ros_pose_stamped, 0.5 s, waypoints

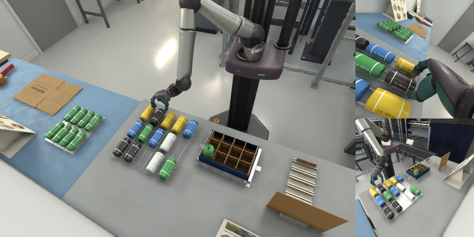R 411 -393 67, 20 -14 -97, -11 -99 12, 52, tips 15 14 124, 24 80 125, 6 80 125, -10 40 66, -21 39 59. Base. Camera 1073 85 955, -55 -31 -78, -37 92 -11
pose: {position: {x: 0.4112, y: -0.3932, z: 0.0668}, orientation: {x: 0.991, y: -0.048, z: 0.102, w: 0.066}}
gripper: {position: 0.0518}
thumb: {thumb_x: 0.0149, thumb_y: 0.0136, thumb_z: 0.1241}
index: {index_x: 0.0239, index_y: 0.0803, index_z: 0.1255}
middle: {middle_x: 0.0064, middle_y: 0.0804, middle_z: 0.1252}
ring: {ring_x: -0.0100, ring_y: 0.0399, ring_z: 0.0660}
little: {little_x: -0.0212, little_y: 0.0388, little_z: 0.0594}
base: {forward: 0.0000, left: 0.0000, turn_left: 0.000}

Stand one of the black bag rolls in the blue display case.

pose: {position: {x: 0.4119, y: -0.3933, z: 0.0326}, orientation: {x: 0.991, y: -0.049, z: 0.102, w: 0.066}}
gripper: {position: 0.0495}
thumb: {thumb_x: 0.0149, thumb_y: 0.0144, thumb_z: 0.1242}
index: {index_x: 0.0238, index_y: 0.0796, index_z: 0.1255}
middle: {middle_x: 0.0062, middle_y: 0.0788, middle_z: 0.1252}
ring: {ring_x: -0.0101, ring_y: 0.0398, ring_z: 0.0661}
little: {little_x: -0.0215, little_y: 0.0395, little_z: 0.0587}
base: {forward: -0.0001, left: 0.0002, turn_left: 0.001}
